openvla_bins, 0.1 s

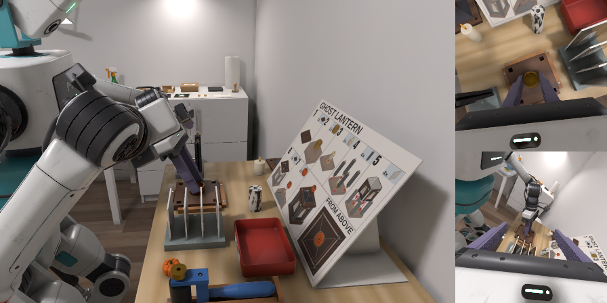R -137 -23 562, -3 0 100, 89 -46 3, 128. L -89 93 857, 43 85 31, -12 40 -91, 42. Camera 469, 0 -92 -40

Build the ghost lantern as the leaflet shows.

128 128 128 128 128 128 255 128 129 128 128 128 128 63
